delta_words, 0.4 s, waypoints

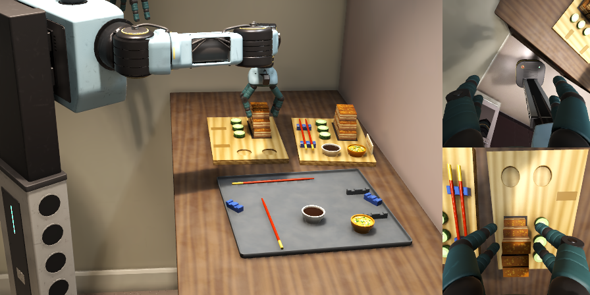R 128 698 1734, 1 100 -9, -100 0 -7, 59, tips 19 -38 131, 19 37 131, -19 37 131, -19 -37 131. L -265 454 1900, 0 100 0, 65 0 -76, 112, tips 19 66 131, 19 -66 131, -19 -66 131, -19 66 131. Base. Camera 789, 1 43 90, 100 -2 0

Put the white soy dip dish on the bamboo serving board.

R right 1 up 22 near 7 tipaway 0 close 2t500502500i500497500m500497500r500503500 L right 0 tipaway 0 B500500500
